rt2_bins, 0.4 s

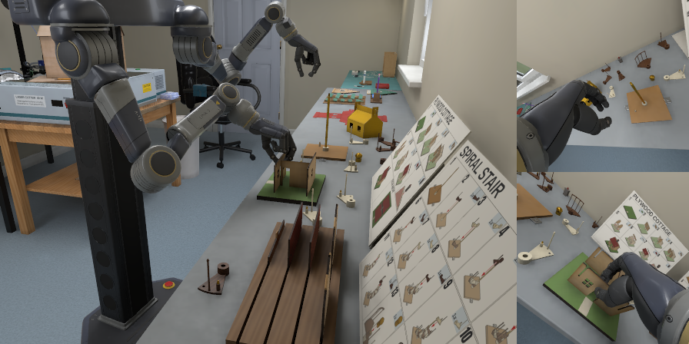R 425 125 79, 22 8 -97, 91 35 23, 10, tips 15 33 123, 18 58 125, 6 59 125, -9 40 60, -21 38 55. L 359 521 281, 2 -1 -100, -87 -49 -1, 18, tips 15 -30 125, 23 -63 125, 6 -63 125, -10 -40 66, -21 -39 60. Base. Camera 817 -878 438, -40 85 -35, 91 42 0

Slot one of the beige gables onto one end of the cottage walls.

0 128 116 148 128 126 126 210 128 129 128 131 129 128 129 128 129 127 128 129 128 128 131 128 128 128 128 128 128 208 128 128 128 128 128 128 128 128 128 128 128 128 128 128 128 128 128 128
